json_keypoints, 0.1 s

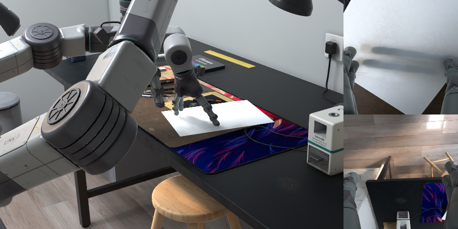R 503 -272 314, 0 0 -100, 0 100 0, 126, tips 0 -75 146, 12 74 147, -12 74 147. L 893 157 28, 32 13 -94, 30 -95 -3, 126, tips 0 75 145, 12 -74 147, -12 -74 147. Camera 42 -1219 674, 45 81 -37, 87 -50 -4
{"right": {"points": [503.4, -271.7, 433.5, 503.0, -344.7, 313.5, 503.0, -198.6, 313.6], "thumb": [0.0, -74.9, 145.6], "index": [11.5, 73.6, 146.7], "middle": [-11.5, 73.6, 146.7]}, "left": {"points": [854.5, 141.0, 140.8, 914.7, 87.1, 25.8, 871.1, 226.5, 30.6], "thumb": [0.0, 75.1, 145.4], "index": [11.5, -74.0, 146.6], "middle": [-11.5, -74.0, 146.6]}}

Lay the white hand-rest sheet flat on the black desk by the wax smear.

{"right": {"points": [502.7, -271.8, 433.8, 502.5, -344.8, 313.8, 502.5, -198.7, 313.8]}, "left": {"points": [854.8, 141.2, 130.5, 914.3, 87.5, 15.2, 871.2, 227.0, 20.4]}}
